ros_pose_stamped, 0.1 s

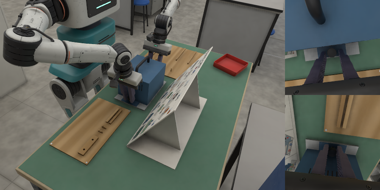R 383 -159 34, -1 26 -97, -100 -3 0, 22. L 375 69 23, 1 -26 -97, -100 -3 0, 34. Base. Camera 770 -787 686, -35 68 -65, 87 50 5
right_pose: {position: {x: 0.3832, y: -0.1590, z: 0.0339}, orientation: {x: -0.712, y: 0.690, z: 0.092, w: 0.090}}
right_gripper: {position: 0.0220}
left_pose: {position: {x: 0.3746, y: 0.0691, z: 0.0227}, orientation: {x: 0.712, y: -0.690, z: 0.095, w: 0.091}}
left_gripper: {position: 0.0340}
base: {forward: 0.0000, left: 0.0000, turn_left: 0.000}

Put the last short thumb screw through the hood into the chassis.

right_pose: {position: {x: 0.3832, y: -0.1590, z: 0.0299}, orientation: {x: -0.712, y: 0.690, z: 0.092, w: 0.090}}
right_gripper: {position: 0.0000}
left_pose: {position: {x: 0.3745, y: 0.0689, z: 0.0227}, orientation: {x: 0.711, y: -0.690, z: 0.095, w: 0.091}}
base: {forward: -0.0001, left: 0.0000, turn_left: 0.000}
